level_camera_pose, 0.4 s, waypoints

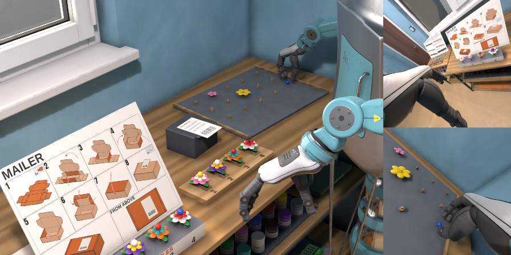R 314 929 2025, 1 100 0, -63 0 77, 23, tips 15 28 124, 24 66 125, 7 66 125. L 131 677 895, 0 100 -1, 100 0 1, 96, tips 15 12 123, 21 -106 124, 4 -106 125. Base. Camera 971, -2 49 87, 100 4 0
R579732756501600500437500577023t500500500i500500500m500500500 L533669474500600499600500501096t500500500i500500500m500500500 B500500500

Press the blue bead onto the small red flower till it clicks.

R579737756501600500437500577022t500499500i500499500 L533669473500600500600500501096
